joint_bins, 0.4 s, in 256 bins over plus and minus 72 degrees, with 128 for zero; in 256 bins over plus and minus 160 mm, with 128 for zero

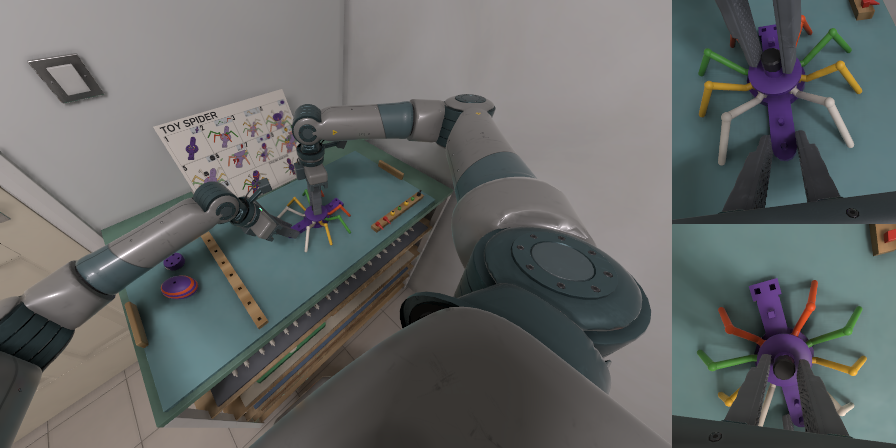R joints 81 57 -86 110 -96 88 164, 560 -331 869, 0 0 -100, -94 34 0, 33. L joints 69 6 -83 91 71 -60 -4, 553 -231 833, 3 -57 -82, -100 -6 0, 29. Torso joints 666. Base. Head -39 49. Camera 116 -51 1388, 51 -41 -76, -63 -78 0

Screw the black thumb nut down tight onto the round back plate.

130 128 126 128 129 127 54 80 128 128 128 128 128 128 128 38 128 128 128 128 128 128
